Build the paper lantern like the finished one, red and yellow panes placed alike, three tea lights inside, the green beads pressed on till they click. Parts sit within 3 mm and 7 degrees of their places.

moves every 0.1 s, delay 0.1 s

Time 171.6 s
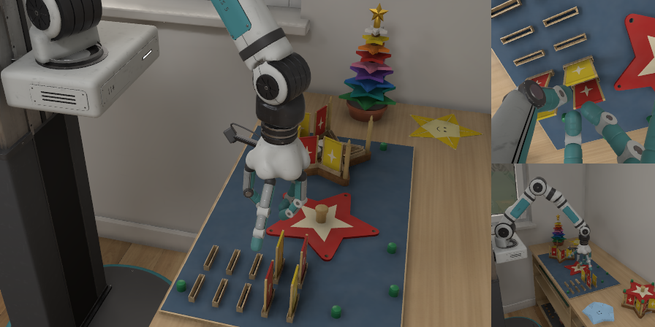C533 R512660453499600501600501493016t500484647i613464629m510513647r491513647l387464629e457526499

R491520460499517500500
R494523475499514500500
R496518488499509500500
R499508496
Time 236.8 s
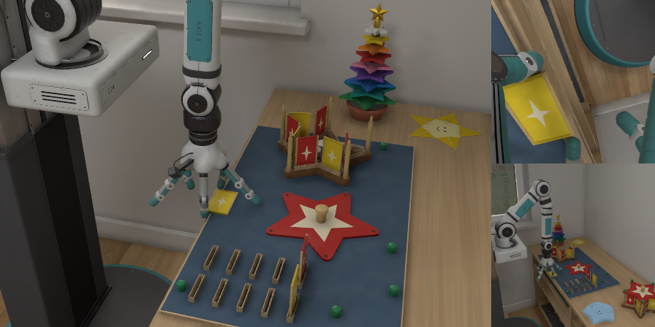C533 R478696519499600501497499600098t500442646i612464630m533546647r467546647l388464630e474531520

Rt500504500i501500499m498497500r502497500l499500499
Rt500505500m497496500r503496500
Rt500505500m497496500
Rt500505500m497496500r503496500
hold
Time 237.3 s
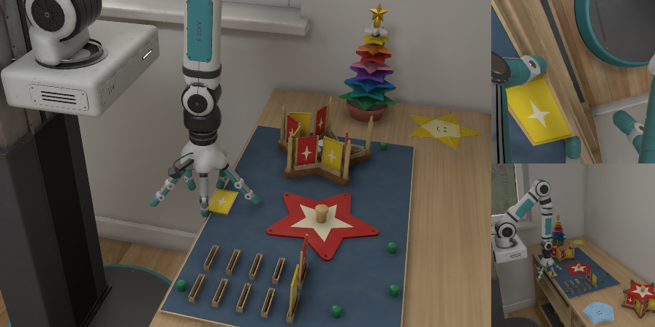C533 R478696519499600501497499600088t500448646i610464631m530542647r469543647l389464631e474531520

Rt500501500m500499500r501499500
Rt500501500m500499500r501498500
Rt500505499i500500499m498497499r502495499l500500499
Ri497501502l503501502
Rt500506499i496501504m497496499r503495499l504501504
Ri497501503l503501503
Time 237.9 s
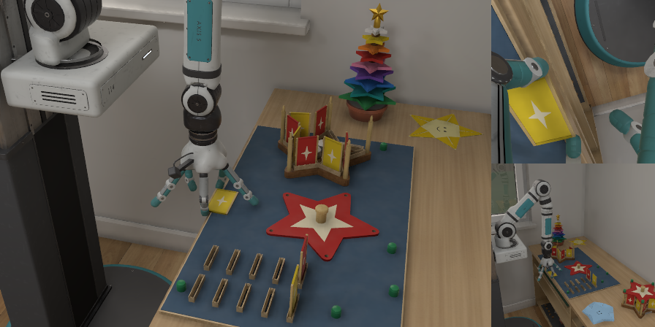C533 R478696519499600501497499600083t500450646i605466636m528538646r470542646l395466636e474531520

Rr503494499l502500501
Ri498500501l502501501
Rt500504500r502495500
Rt500503500i501500499m500501501l497499498
R499498499t500502500i504499497m501501501r501496500l494498496
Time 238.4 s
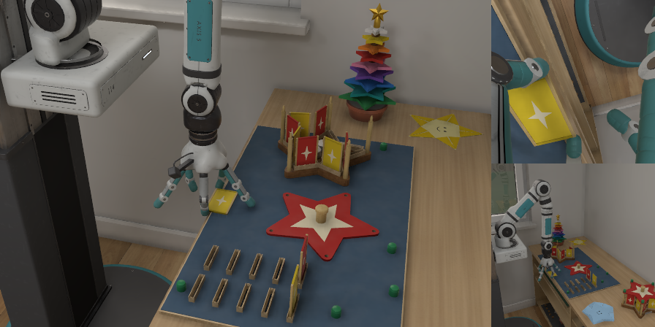C533 R478696519499600501497499600082t500450646i600467640m527537646r470543647l400468640e474531520

R499497499i507498495m501502501l493498495
R499496500i507498494r501497499l495498495
R499495500t500501500i506498495m501501500l496499496
R501494499i504499496m501501500l497499497
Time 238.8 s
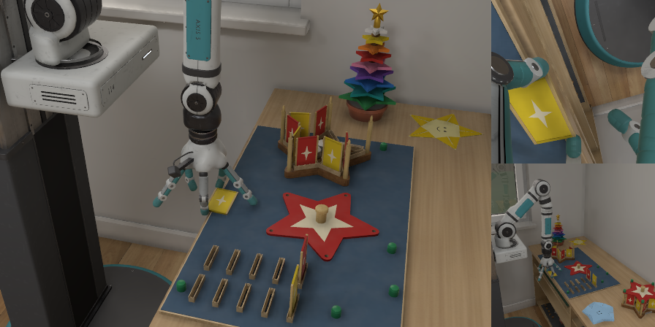C533 R478695519499600500497500600084t500450647i605466636m528539647r470543647l394466636e473530520

R503494498i501500499r501497500
R507494497t500504500i499500501m500499500r502496500
R510494496t500505499i496501503m499498500r502495500l497499497
R512494496t500506499i494502504m498498499r503494499l498499499
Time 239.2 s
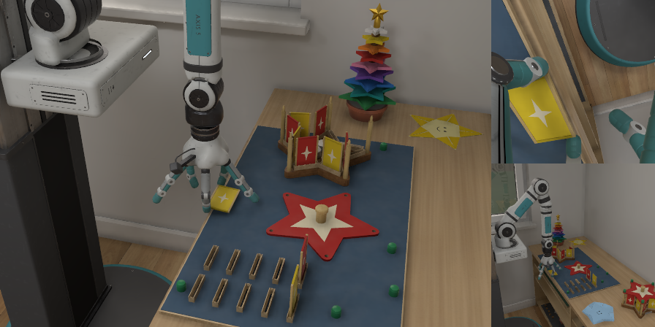C533 R480692518499600500497500600084t500449647i607465634m529539647r470543647l395466636e471528521

R513495496t500505499i496501503l499500499
R509496497t500503500i496501502m499500500r502495500
R503498498t500502500i499500501m501501501l499500499
R500499499i501500499r501496500l501500500
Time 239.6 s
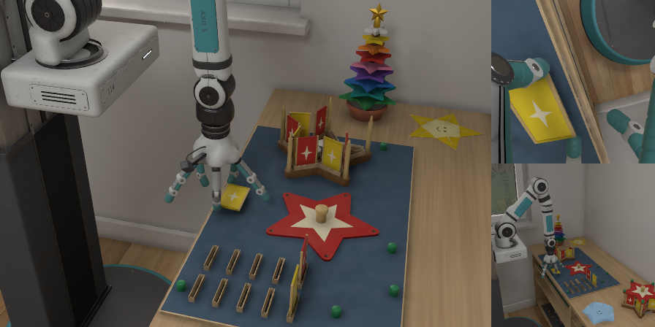C533 R485691517499600500498500600083t500450647i602467638m527538646r470543647l395466636e470527521

Ri504499497m501501500l500499500
Ri504499497l499499499
R499497499500502500500t500502500i505499497r501497500l497499498
R499492499500506500500i504499497l497500498
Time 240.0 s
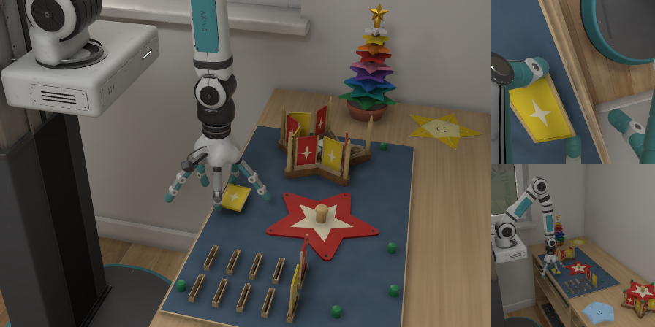C533 R485690517499600500499500600084t500450647i606466635m528539646r470543647l394465635e470527521

R500489499500511500500i503499498l497499498
R501488499500515500500t500502499i503499497
R502489498501518500500m501501500r501497499l497499498
R504490497501519500500
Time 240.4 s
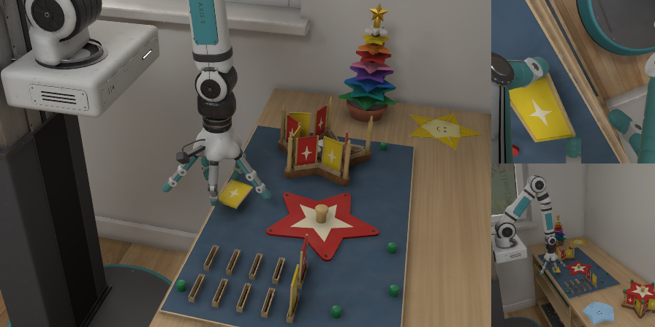C533 R486686517499600501519499598085t500449647i608465634m528539646r470543647l391464633e466523522

R505491497500519501500
R507491496500519500500t500504499i502499498m499498500r503495499l501500501
R508492495500519500500t500506499i500499500m498497500r504494499l505502504
R508493495500519500500i498500501l506502505
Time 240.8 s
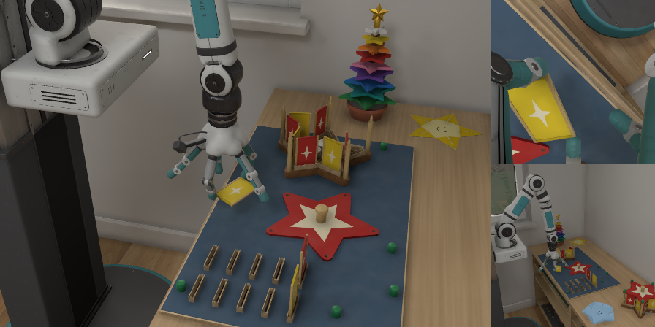C533 R489682515499600501547499588084t500450646i608465634m528538646r470543647l391464633e463522522

R508494495500518501500i498501502
R508494495500518500500t500504500r502494500l505502504
R509495495500519500500t500503500i497501502m500501500r501495500
R509496495501519500500t500502500i500500499m501502500l502501501
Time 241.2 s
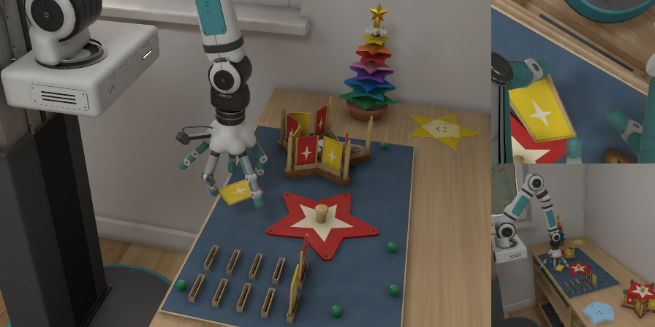C533 R493680513499600501569500572082t500450647i605466636m527537646r470543647l397467638e462521521

R509496495501519500500i502499498r501496500l499500499
R509496494500519500500i501499499l497499497
R509497495500519501500t500502499i501499499m501501500l496498497
R509497495500519501500i501500499r502497499l496498497
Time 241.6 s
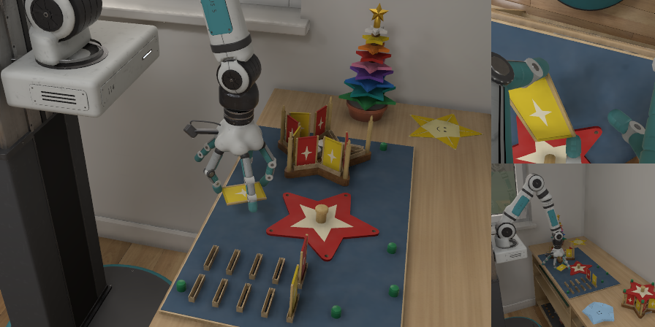C533 R498679511498600502587500549084t500450647i606465635m528539646r470543647l396466636e463521521

R509498494500519500500t500501500i502500498l496499497
R509498494500519500500t500502500r502496499
R509498495500519501500t500505500i500500501m499498500r503494499l500501500
R510498495500519501500t500506499i497501503l504501503
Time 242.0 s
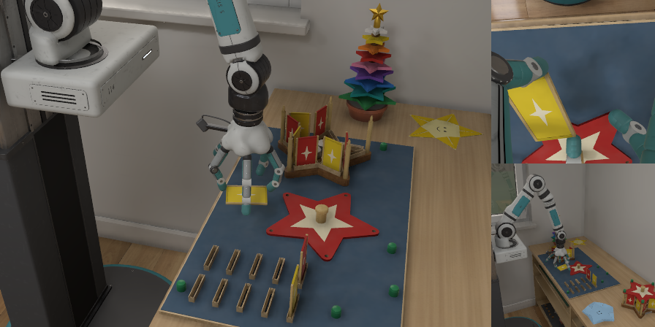C533 R502678509498600503597501522084t500449647i608465633m528539646r470542647l392465634e464522520

R509498495500519500500i495502504l506501504
R509498494500518500500t500504500r502495500l506501504
R509498494500518500500t500503500i497501502m500501500
R510499494500519501500t500502500r501496500l500500501
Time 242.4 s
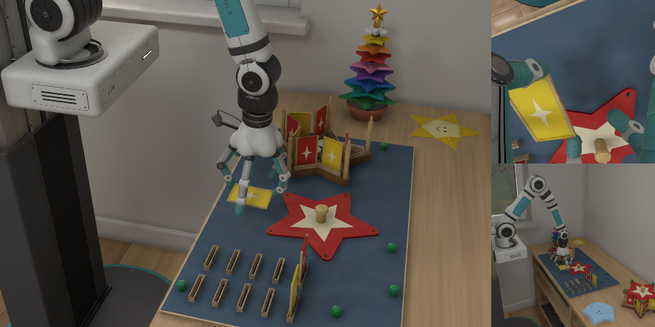C533 R506678507498600503600502495083t500450647i603467637m527537646r470543647l398467638e465524519

R510499495500519501500i501499499m501501500l498500499
R509499495500519500500i503499498m501501500l496499498
R509499495500519500500t500502499i504499497m501501500l497499497
R510499494500519501500i504499497r501497499l496499497
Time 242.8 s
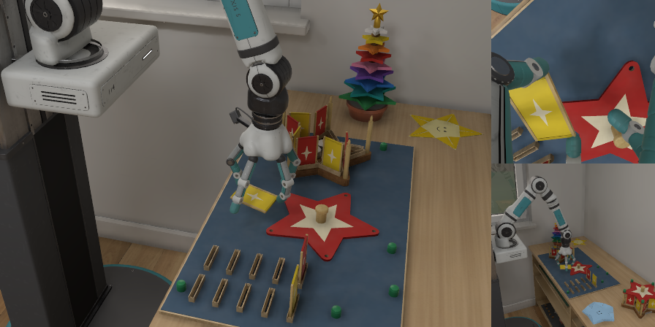C533 R511678505498600504594503466084t500450647i605466636m528538646r470543647l395466636e466525518

R510499494500519501500i503499497l497499497
R509499495500519501500t500502500i503499498
R509499495500519500500t500504500i501499499m499499500r502495500l499500499
R509499495500518500500t500505500i497501503m498498500r503494500l503501502
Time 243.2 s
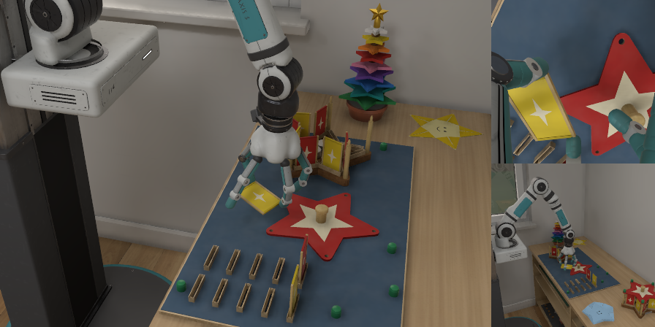C533 R516678502498600504580504441084t500449647i609465633m528539646r470543647l392465634e468527517

R509500494500518501500t500506499l505502504
R510500494500519501500t500504499i495502504m499499500r503495499l505502504
R509499495500519501500t500503499i499500501m501500500r502495499l504501503
R509499495499519501500t500502499i501499499m501501500r502496499l501500501
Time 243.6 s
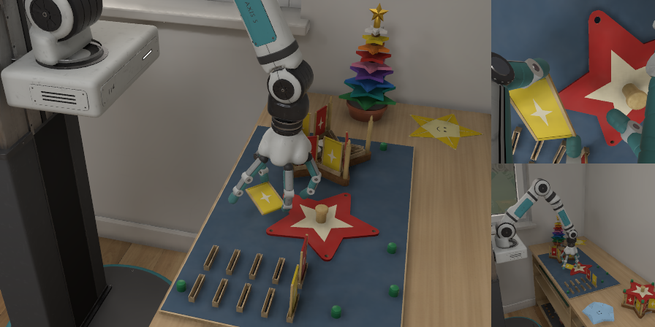C533 R520678500497600505561506421082t500450647i604466637m527537646r470543647l397467637e470529515

R509499494499519501500t500502500i502499498l499499499
R510500494500519500500i503499497m501502500r501496500l497499498
R509500495500519500500t500502500i504499497r501497500l496499497
R509499495500519501500i506498495l496499497
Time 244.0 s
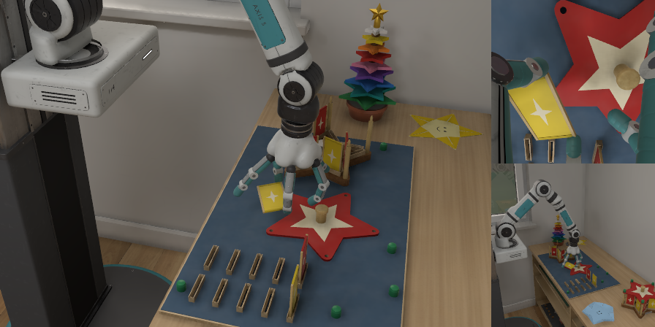C533 R524678498497600505535506407084t500449647i604466637m528538646r470543647l395466636e472531514

R510499495500519501500i506498495l497499497
R509500494500519501500l497499498
R509500494500518501500r501496499
R510499495499518501500r502496499l500500501
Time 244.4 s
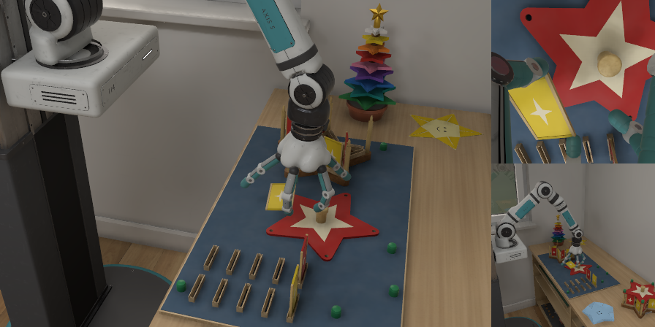C533 R529678496497600506508506400084t500449647i609464632m528539646r470543647l391465633e474533513

R510499495499519501500t500503499l501500500
R509500495500519501500i499500500m500499500l500500499
R509500495500519501500t500504499i499501501m499499500r502496500l501500500
R509500495500519501500t500505500i498501502m499498500r502495500l503501503
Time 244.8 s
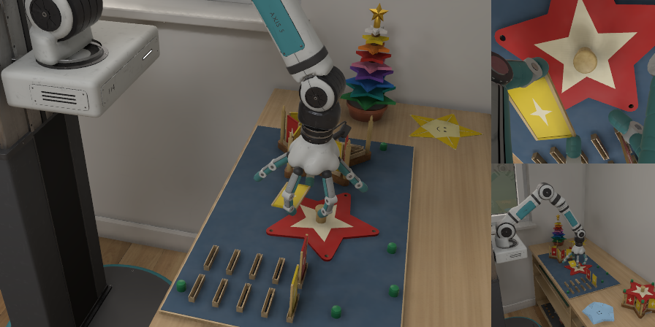C533 R534678494496600506479505402084t500450646i607465634m528539646r470542647l392465633e476536512

R509500495500519501500i499500501l503501503
R510500494499519501500l505502504
R510500494499518501500t500503499m500501500r502495499l502501502
R509501495500518501500t500502499i501500499r502496499l501500501
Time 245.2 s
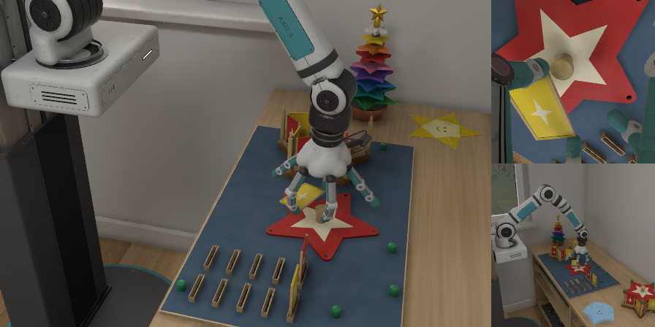C533 R538679492496600506452503412083t500450647i606465635m527537646r470543647l396466637e478539511

R509501495500519501500m501501500l499500499
R509501495500519501500t500502500i502500498m501501500l496499497
R508502495499517501500i504499497r501497500l495498496
R506502496499514500500l497499497
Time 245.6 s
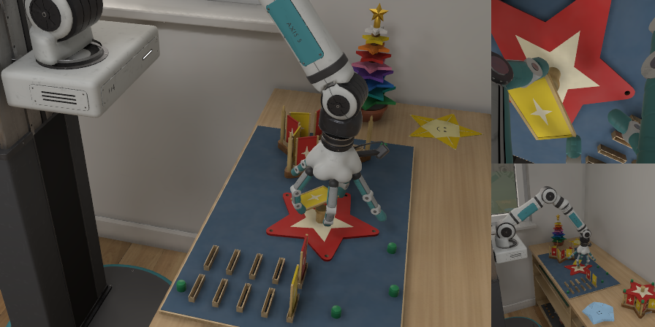C533 R542680489496600507430502428084t500449647i605466636m528538646r470543647l393465634e480542510

R502502498500509500500r501496500l498499498
hold
Rl501500500
R499499500l501500501
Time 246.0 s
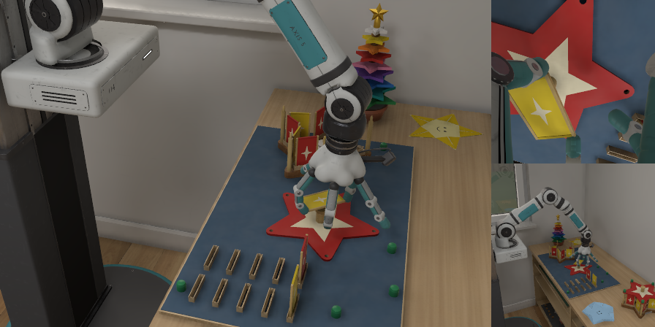C533 R543680489496600507425502434084t500449647i608465633m528539646r470542647l393465634e480543510

Rr502497499
R500500500501500501500i502499498l499500499
R500500500503500501500
R501501500505500502500r501497500l499500499
R501501500505500502500
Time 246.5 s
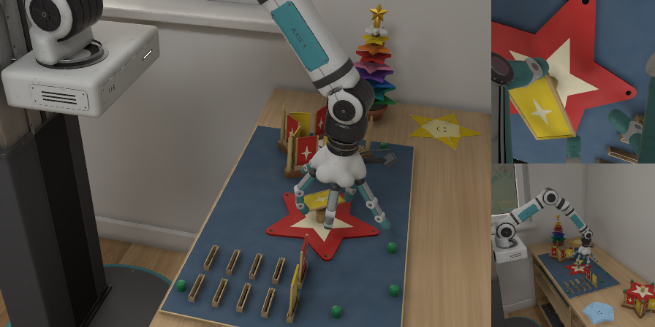C533 R544681489495599511425503434084t500449647i608465633m528539646r470543646l392465633e481545509

R500502500504499502500
R500502500
R499505500l501500501
R499508500
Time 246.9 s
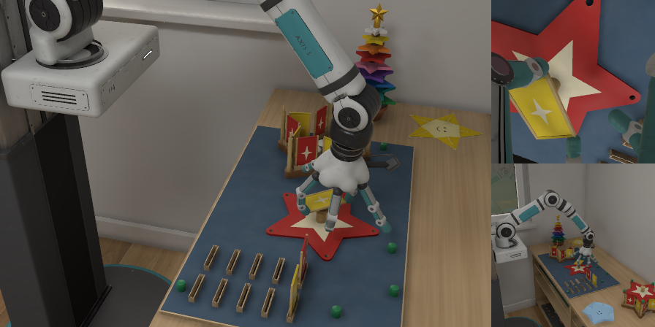C533 R544682489493599514425504434084t500450647i608465633m528539646r470543647l391465633e482547507

R499509500
R499507500l500500499
R499503500l499500499
R499501500t500502499
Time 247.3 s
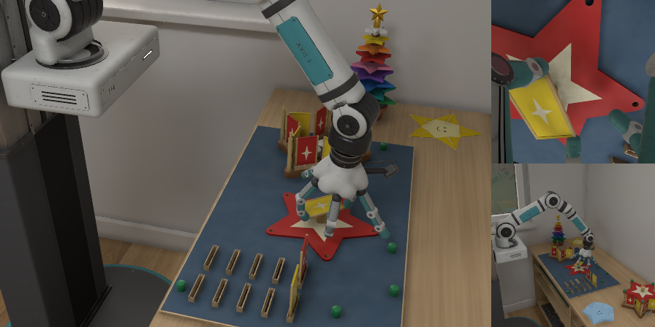C533 R544686490493599514425504434084t500450647i608465633m528539646r470543647l392465633e483549507

Rt500501500i501500499r501498500l499500500
Rt500500501i501500500r500499500l501500501
Rt500499500r500501500
Ri501500499m501501500r499501500
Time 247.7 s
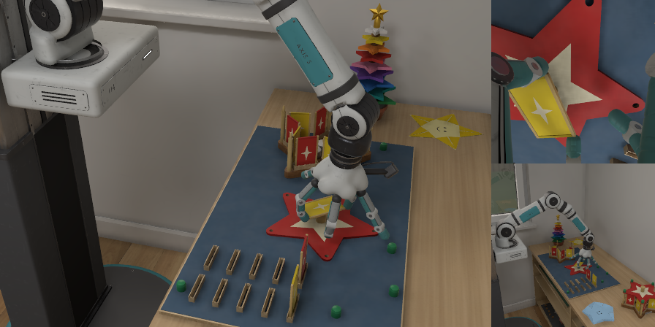C533 R544686490493599514425504434085t500449647i608465634m528539646r470543647l392465633e484550507

Rt500499499m501502500
Rt500498500i498500502m502502500r499501500
Rt500495500i499500501m503505500r497504500
Rt500494500i502499498m505506500r497504500l497499498
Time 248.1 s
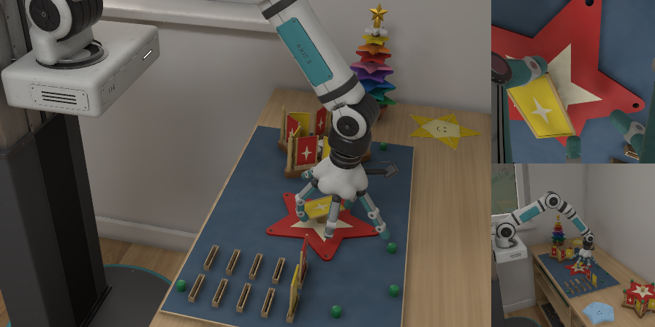C533 R544686490493599514425504434089t500447647i608465634m530541646r468545647l392465633e484550507

Rt500496500i504499497m504506500r497503500l496499497
Rr499500500
Rl498499498
Ri503499497l499500499
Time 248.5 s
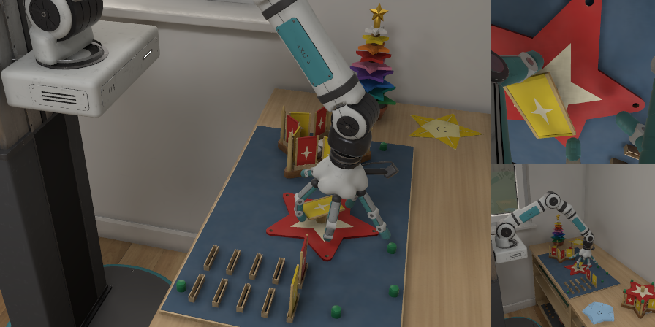C533 R544686490493599514425504434099t500443647i611464631m533546646r466547647l389464630e484550507

hold
Rl498500498
Rl497499497
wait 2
R499489500
R498480500501501498500t500502500m499498501r501499500l499500499
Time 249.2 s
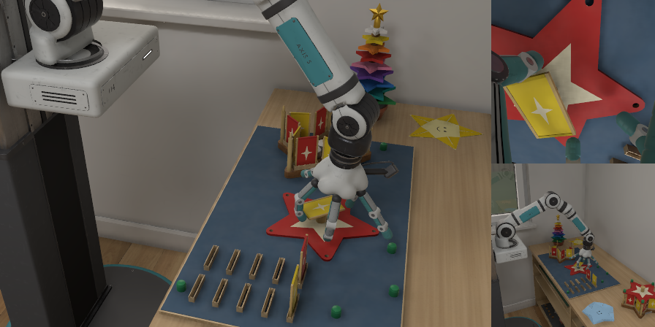C533 R544686490493599514425504434099t500443647i613463629m533546646r466547647l388464630e483549507

R496480500502503493500t500505500m497496501r503496500
R491486500503505488500t500509500m495493500r505493500
R487490500505506485500t500511500m494491500r506491500l498499498
R484492500506507484500t500511500m493490500r507490500
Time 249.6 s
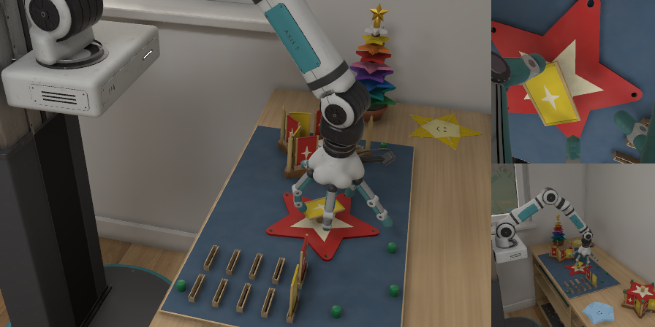C533 R542678490506598518423516438088t500449647i613463629m530542647r469542647l389464631e476539506

R483495500506507484500t500511500m493490500r507490500
R482497500505506485500t500511500m493490500r507490500
R482498500506506486500t500512500m493490500r507490500
R483498500506506486500t500512500m493490500r507490500
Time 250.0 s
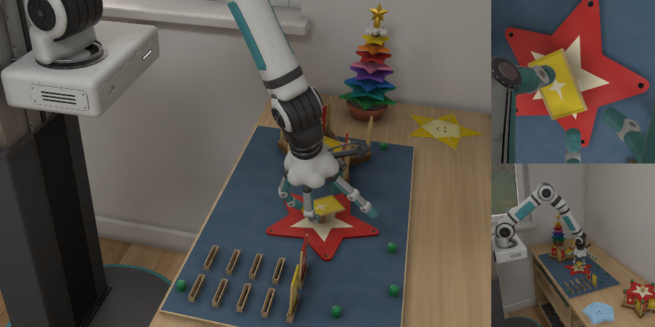C533 R536676490530592524424538448060t500462647i613463629m523531647r477531647l388463630e468533503

R484499500506505485500t500512500m493490500r508490500
R483499501507505484500t500511500m493490500r508490500
R483499501508506484500t500504498i499500501m497497498r503497498l501500500
R483500501508506484500t500506497i494502505m496495497r504495497l503501503
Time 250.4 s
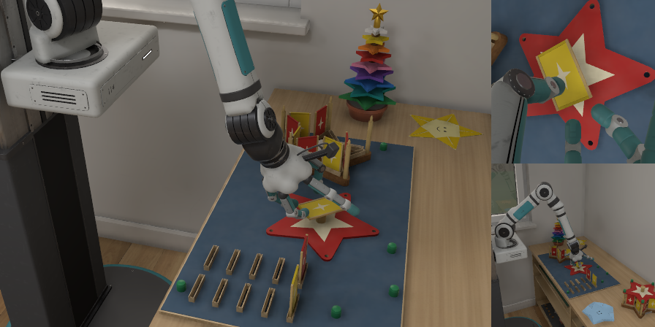C533 R529676491551581529430559459033t500476647i613463629m515520647r485520647l388463630e463532496

R484503501508505484500t500502500i500500499m498498500r502497500l499500499
R486507500508505484500t500502500i500500499m499498500r502497500l498500498
R490511500508504485500t500503499i497501502m498497499r502497499l500501500
R495514500508504485500t500500501i502499498m500500501r500499500l497499497
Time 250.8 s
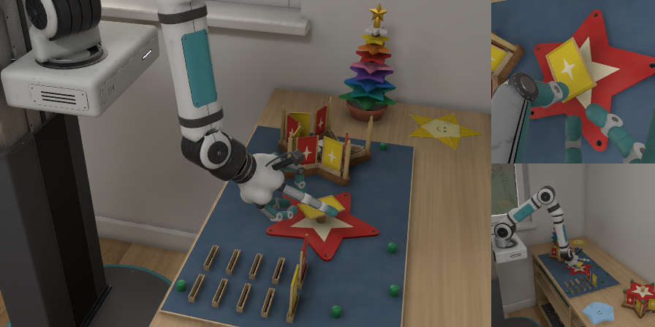C533 R524678491570563533443578473026t500479646i611464630m513517646r488517646l390464632e463541485

R497517500506503489500t500501500i502500499m499499500r501499500l497499497
R498520500504502494500t500502499i500500501m499498499r502498499l499499498
R499515500t500499501i501500499m500500501r499501501l496498496
R499507501i501500499m501501501r499501501l498499498
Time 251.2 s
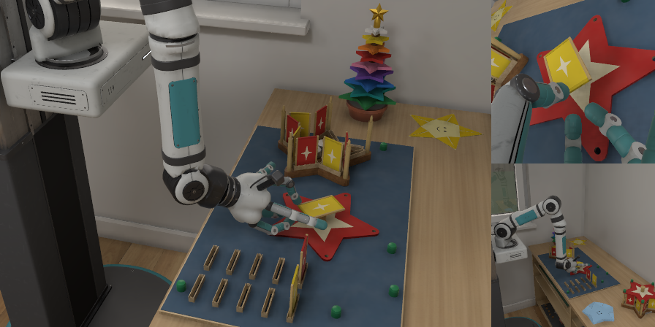C533 R523685491579550534453586481022t500481645i612464630m511516645r489515645l392465634e465553478

Rl498499498
Rl496499496
Rl496499496
Rl496499496
Rl497499498
R500499501
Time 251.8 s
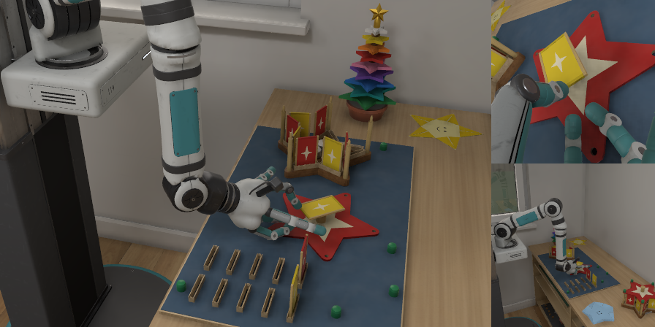C533 R523686491579550534453586481026t500479647i613464629m513517647r488517647l391465633e466553478

Rl496499496
Rl497499497
hold
hold
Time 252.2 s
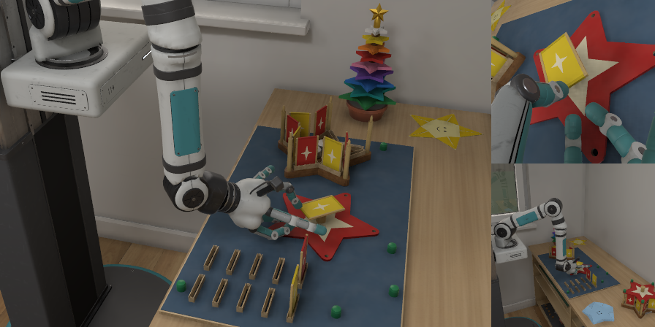C533 R523686491579550534453586481026t500479647i613464629m513517647r488517647l388464629e466553478

R503501502
R507502504499501500500
R511501505
R512500506
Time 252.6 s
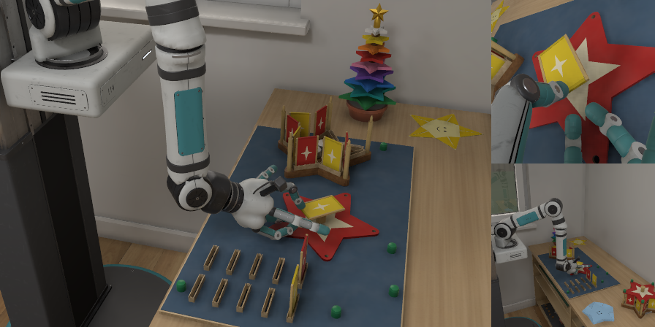C533 R526687492579551533453586481026t500479647i613464629m513517647r488517647l387464629e468554480

R511500505
R510499505
R507499504
R504499502
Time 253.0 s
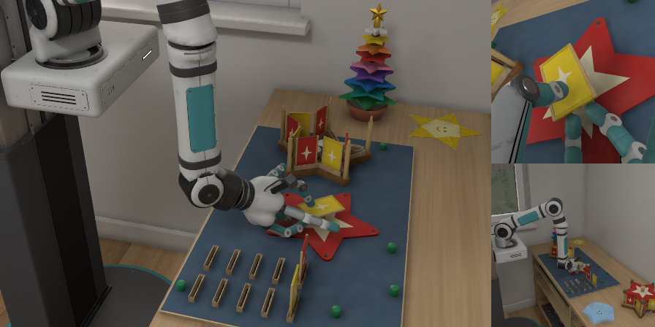C533 R531687494580551533453586481026t500479647i613464629m513517647r488517647l387464629e471554482

R502499501
hold
hold
Rt500503500m499498500r501498500
Rt500506500m497496500r503496500
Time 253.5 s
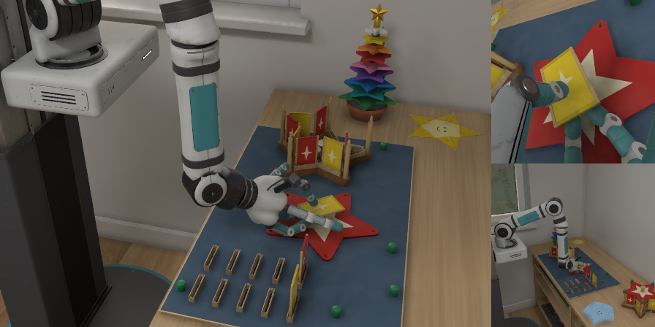C533 R532687495580551533453586481025t500479647i613464629m513517647r488517647l387464629e471554483

hold
Rt500506500m496495500r503495500
Rt500506500m496495500r503495500
Rt500506500m496495500r503495500
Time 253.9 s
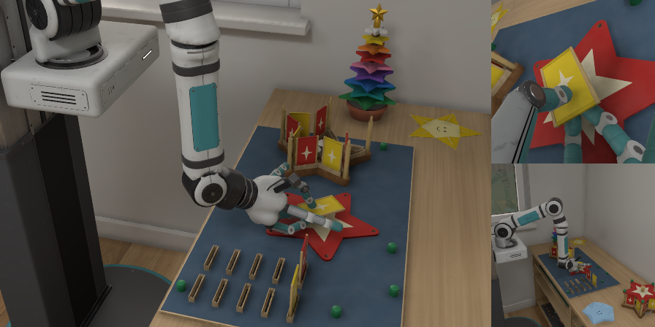C533 R532687495580551533453586481013t500486647i613464629m509512647r491512647l387464629e471554483

Rt500506499m496495499r504495499
Rt500506499m496495499r504495499
Rt500502499m498498499r502498499
Rt500504497i498500502m497496497r503497497l503501503
Ri496501503l506502505
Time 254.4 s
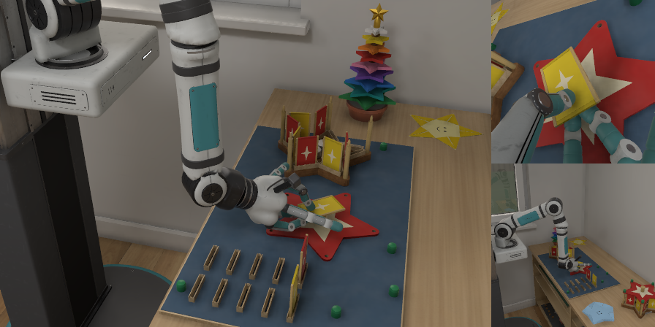C533 R532687495580551533453586481006t500490648i613464629m507509648r493509648l387464629e471554483

Ri495501504
Ri495502505m498497498l505502504
Ri497501503l505502504
Ri496501504l505501504
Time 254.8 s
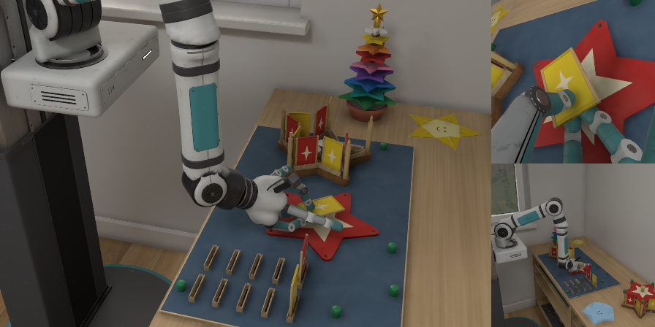C533 R532687495580551533453586481005t500490647i609465633m507509647r493509647l393466634e471554483

hold
hold
R499491500500500501500i500500499
R499482500499500503500
